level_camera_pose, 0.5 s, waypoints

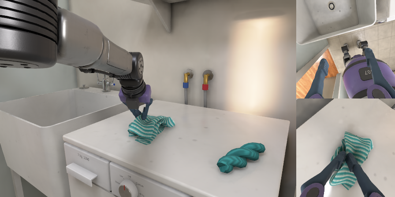R -28 214 638, 12 82 56, 98 0 -21, 2. L -564 22 743, 0 100 0, 81 0 -59, 100. Camera 273, -1 24 97, 100 2 0
R493553410512582556598500479002 L359505436500600500581500441100

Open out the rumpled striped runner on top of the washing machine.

R478511415529579555588500453000
